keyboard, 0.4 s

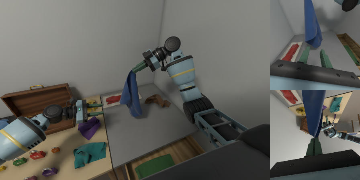R -1 236 483, -84 54 -9, 23 19 -95, 3. L -193 431 389, 86 30 42, 31 35 -88, 36. Base. Head -17 37. Camera 1457, 0 60 80, 100 0 0

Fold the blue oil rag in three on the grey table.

R> a4 s2 k3 e4
